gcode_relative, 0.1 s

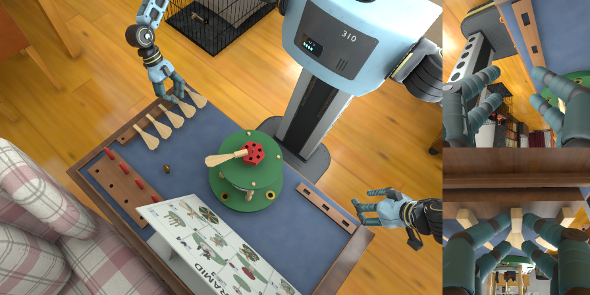R 384 -334 55, 0 52 -85, -100 0 0, 11, tips 19 -13 131, 19 14 131, -19 14 131, -19 -14 131. L 314 322 147, -15 -41 -90, 93 -35 0, 33, tips 19 24 131, 19 -25 131, -19 -25 131, -19 24 131. Base. Camera 727 169 884, -34 -28 -90, -68 73 3

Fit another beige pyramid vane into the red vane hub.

T1 G91 G1 X0.0 Y0.0 Z0.0 A0.0 B0.0 C0.0 S0.0
T1 M100 (thumb) 0.0 -1.6 0.0
T1 M100 (index) 0.0 -1.3 0.0
T1 M100 (middle) 0.0 -1.4 0.0
T1 M100 (ring) 0.0 1.4 0.0
T2 G91 G1 X0.0 Y0.0 Z0.0 A0.0 B0.0 C0.0 S33.6
